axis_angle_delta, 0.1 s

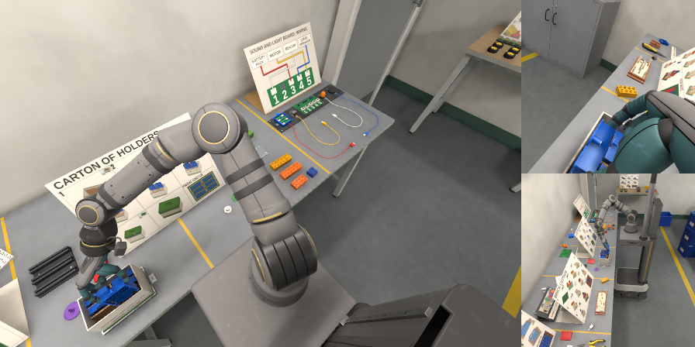R 290 332 948, -39 -5 -92, -2 100 -4, 37, tips 14 5 104, 12 73 105, 5 36 58. Base. Head -40 55. Camera -5 113 1552, 44 -37 -82, -64 -77 0

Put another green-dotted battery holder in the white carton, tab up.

position: 0.1 0.0 -1.5; rotation: -0.92 -0.32 0.22 0.9; gripper: 2.2; thumb: 0.0 0.5 0.0; index: 0.0 -0.5 0.0; middle: 0.0 0.0 -0.1
